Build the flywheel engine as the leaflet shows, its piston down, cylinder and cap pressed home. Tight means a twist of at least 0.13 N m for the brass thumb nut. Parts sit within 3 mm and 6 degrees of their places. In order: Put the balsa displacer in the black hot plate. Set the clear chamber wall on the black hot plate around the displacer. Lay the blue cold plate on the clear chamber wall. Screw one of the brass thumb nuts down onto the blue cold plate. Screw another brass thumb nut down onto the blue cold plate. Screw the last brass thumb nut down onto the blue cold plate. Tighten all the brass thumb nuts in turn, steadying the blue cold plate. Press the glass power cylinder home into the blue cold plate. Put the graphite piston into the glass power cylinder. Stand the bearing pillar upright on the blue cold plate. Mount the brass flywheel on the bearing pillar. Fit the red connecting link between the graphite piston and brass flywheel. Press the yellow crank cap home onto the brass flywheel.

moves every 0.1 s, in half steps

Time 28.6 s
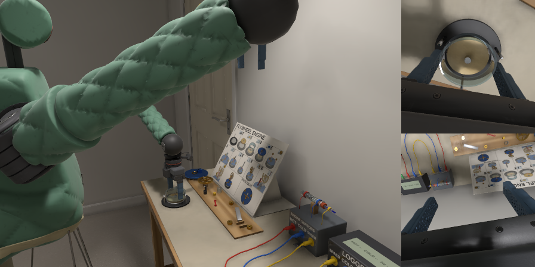C515 R540518507500600500460500592110e523484383 L467648547499600500549500413085e399548643

hold
hold
hold
L498500496
L498504496
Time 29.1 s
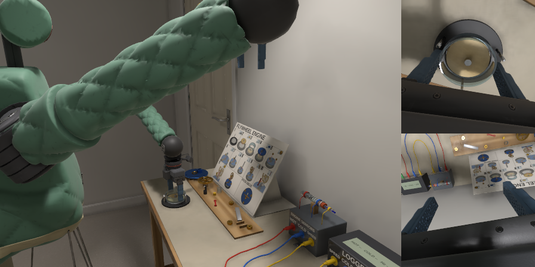C515 R540518507500600500460500592110e522484383 L467649547500600500549500413085e399549643

L498506496
L501506497
hold
L499500498
hold
hold
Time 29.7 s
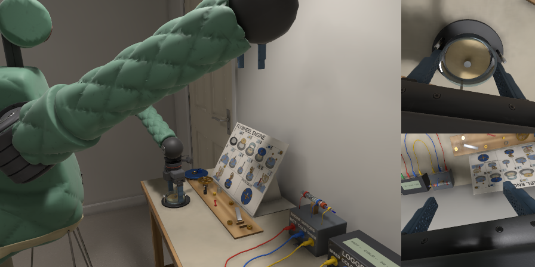C515 R540518507500600500460500592110e523484383 L467650547500600500549500413085e400550643

L499500498500500500514
hold
hold
hold
hold
hold
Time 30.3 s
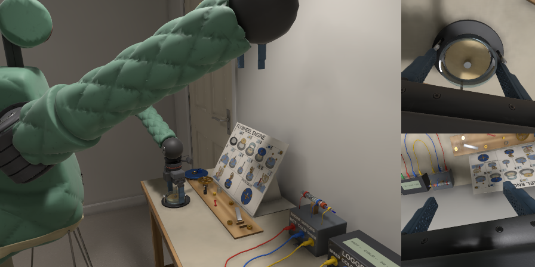C515 R540518507500600500460500592110e523484383 L467651547499600500549500413099e400550643

R488518517500500500460 L497466499
R480542538500500500460 L494438505
R473562555500502500460e517518556 L475432532500502500500e447466518
R468568564502502499460e516520563 L453444560e407468528
R464570568502500499464e519526568 L441448576500502500500e381476529
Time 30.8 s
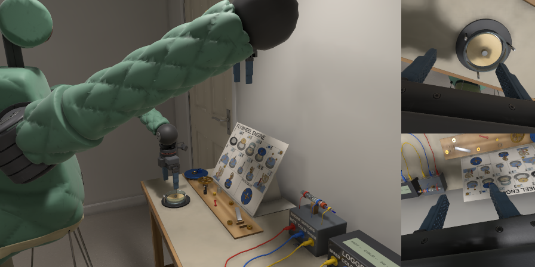C515 R534533520500600500460500592057e525486392 L460637556500600500548500412099e386543647

R465572567500500500500e519530573 L438450580500504500500e374484524
R467574566500502500500e518532576 L440450579500504500500e369488517
R469574565e516534576 L440452579500504500500e369496509
R469576565e513536580 L441452581e367500503
R469572565502502499500e511536579 L443454580503502501500e373506493
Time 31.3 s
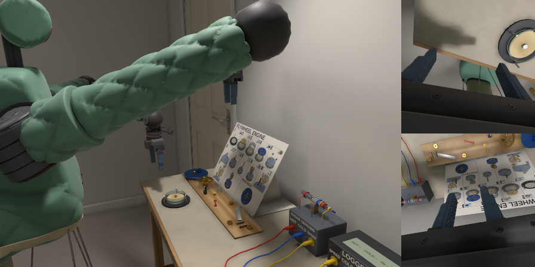C515 R525554539500600499462501592040e528493410 L444624579500600499545499411099e347540650

R469572565e510538582 L440452579503504501500e374512486
R467572566e506538583 L438450580
R467574566e503542587 L438452580500504500500
R469572565500502500500e501544586 L442454578
R469574565e497546588 L442452578503504501500
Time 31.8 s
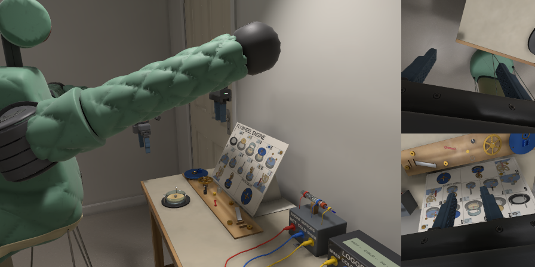C515 R516574558500600499463501593040e529501430 L427612601501600499542499409099e311546643

R469572565e493544588 L445454577
R468572564503502501500 L455462563501502502500
R469572565 L466470545500502500500
R469576565 L480482523
R468574568
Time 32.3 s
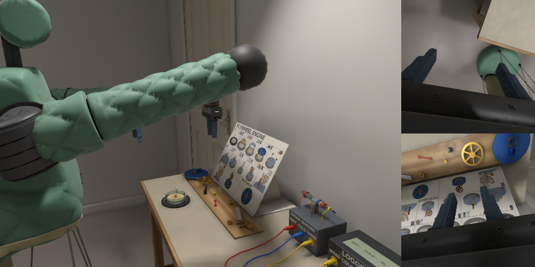C515 R507595576500600500464500593040e526513451 L417605614501600500540499408099e293551635

R468572568502502499500
R465574567e470554591
R467572566
R467570566
R466572565502502499500
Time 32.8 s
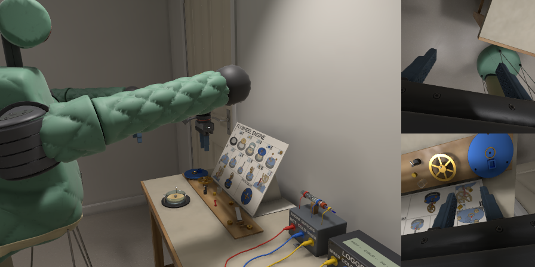C515 R498616596500600500465500594040e519526472 L417605614500600500540500408099e293551635

R468570564
R471572560
R474570552
R484560532
R493548512
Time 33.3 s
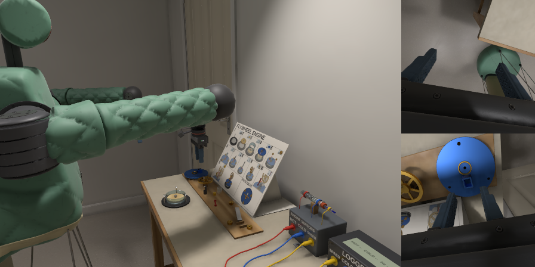C515 R492635609500600500466500594040e510541488 L417605614500600500540500408099e293551635

R498524501
R498504496
hold
hold
hold
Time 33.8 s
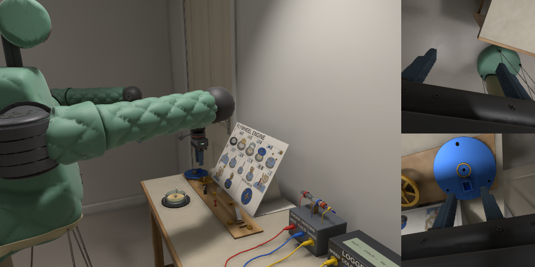C515 R492637609500600501465499594040e509543488 L417605614500600500540500409099e293551635

L499498498
R498494496
L499498498
hold
R498496496
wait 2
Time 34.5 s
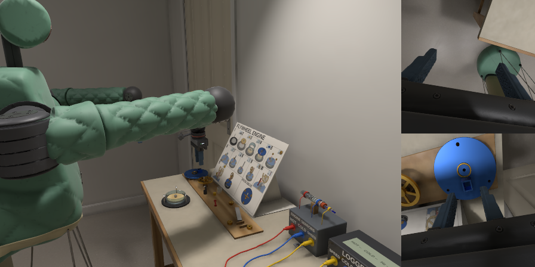C515 R492637609500600501466499594040e509543488 L417605614500600500540500408099e293551635

R497514495
R495534494e486526518
R496540495e483530521
R498534496e484536518 Le506500504
R500526496
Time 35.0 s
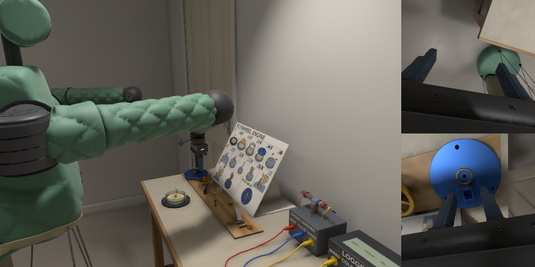C515 R492645609500600500465500594040e508546489 L418605614500600500540500408099e293551635

R500520496
hold
R498500496
hold
hold
R499496498499500498460
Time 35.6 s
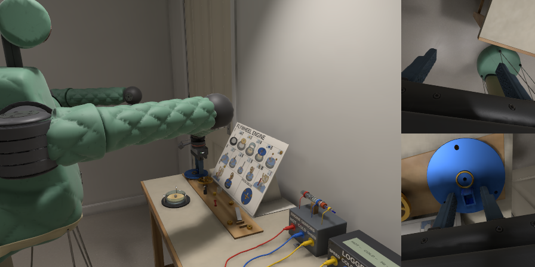C515 R492648609500600501466499594040e508548490 L417605614500600500540500408099e293551635

hold
R499496498500500500500
hold
hold
hold
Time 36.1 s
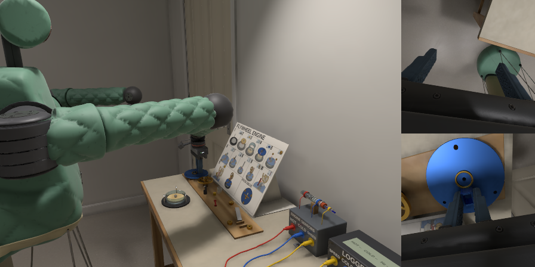C515 R492648609500600500466500594018e508548490 L417605614500600500540500409099e293551635

R495474494
R488454488
R465454468500496500500
R441466446500492500500
R430476436500492500500
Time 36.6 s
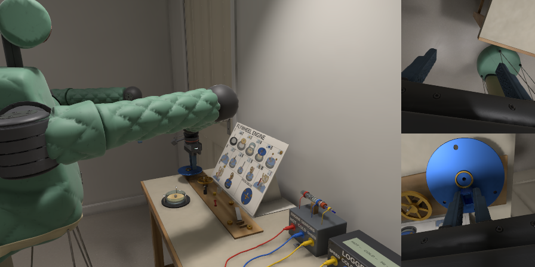C515 R483640601501600501462500592018e512541485 L417605614500600500540500408099e293551635

R426478433498492501500
R422480433499490503500
R424480432501490502500e508476485
R425480434500490500500
R427482435498492501500
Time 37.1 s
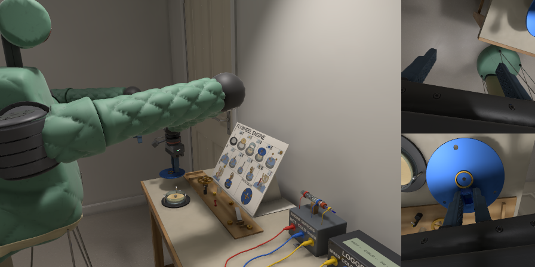C515 R463635583501600501454500589018e516532478 L417605614500600500540500409099e293551635

R441484446498494501500
R458488462498494501500
R476492478 L501496497
hold
R499496498
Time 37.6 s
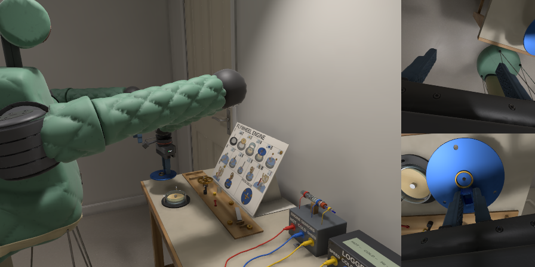C515 R456634576500600500451500587018e517529476 L418605614500600500540500409099e293551636

hold
R499496494
R510498475
R523498454
R534500435
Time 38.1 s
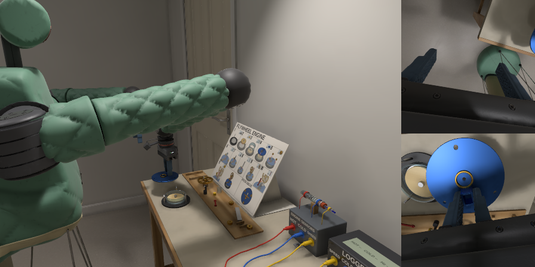C515 R459634570500600500451500587018e519529472 L418605614500600500540500408099e293551636

R538502427
R539502424500498500500e529496440
R537502427e525494444
R532506436
R524512449500500500500
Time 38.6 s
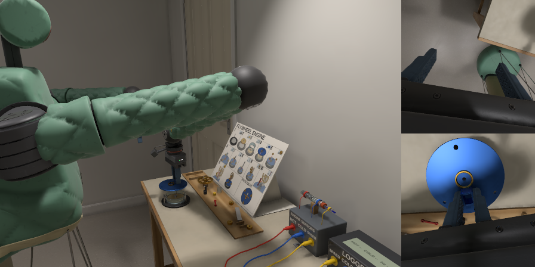C515 R469636551500600500450500587018e527526455 L418605614500600500540500409099e293551635

R512520470
R504524489
R501516497
hold
hold
hold
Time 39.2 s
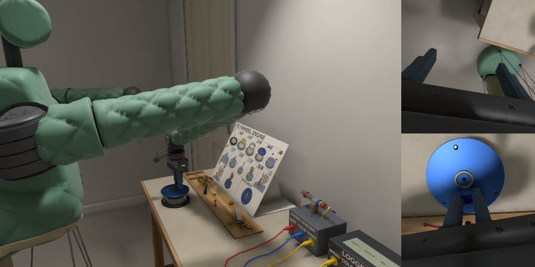C515 R471641549500600500450500587018e529529452 L418605614500600500540500408099e293551635

R500500496
R500504496
R500506496
R499504498
R499502498
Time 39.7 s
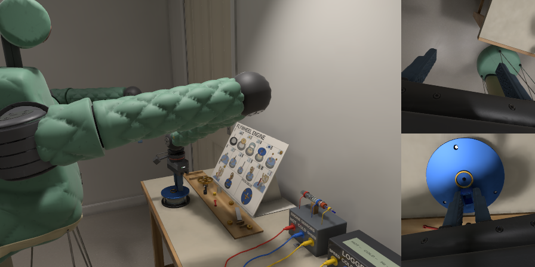C515 R471643549500600500450500587018e529530452 L418605614500600500540500408099e293551635

hold
hold
hold
R499504498
R499510498
R499508498
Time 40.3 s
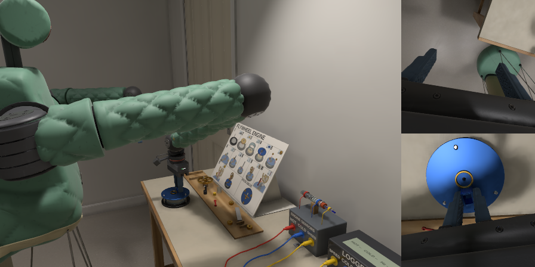C515 R471644549500600500450500587018e529531453 L418605614500600500540500409099e293551635

hold
hold
R500498496500500500515
hold
R499498498
hold
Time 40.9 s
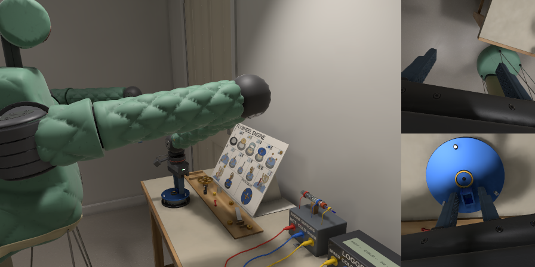C515 R471645549500600500450500587033e529532453 L418605614500600500540500409099e293551635

hold
hold
R506474495502498499500
R519454489502492499500
R550460479500482500500e511476462
R576480469500474500500
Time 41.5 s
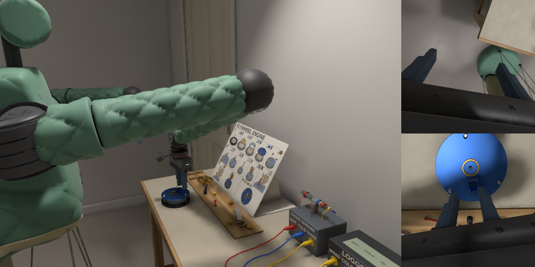C515 R476639547500600501444500583033e531527447 L418605614500600500540500408099e293551635

R589490465500470500500
R593490463500468500500
R593490463500468500500
R589490465499468498500
R592490465499468498500e508502456
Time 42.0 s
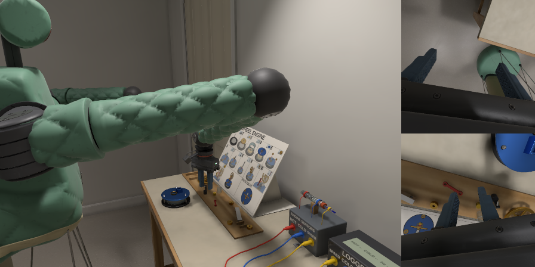C515 R502637538500600501422500563033e535527428 L418605614500600500540500409099e293551635

R588492465500468500500e507502455
R588496465500470500500
R578504468499474498500
R552520478499482498500
R518532491500492500500
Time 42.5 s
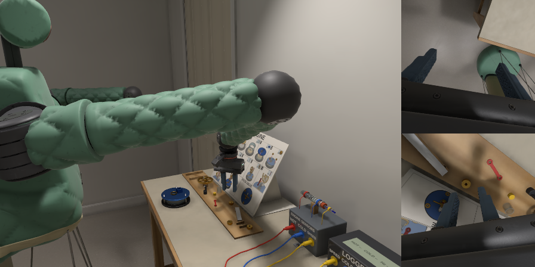C515 R523638531500600500409500542033e537528417 L418605614500600500540500409099e293551635

R504522498
hold
hold
hold
R498516496
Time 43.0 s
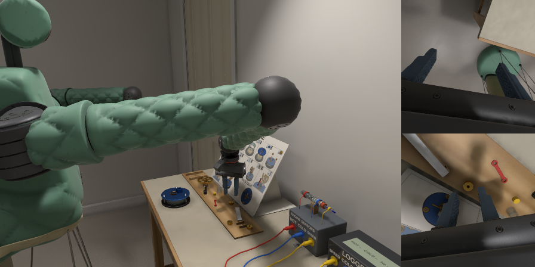C515 R524641531500600500409500541033e537531417 L418605614500600500540500408099e293551635

R499534498
R499540498
R499534498e499524522
R499526498
R499514498
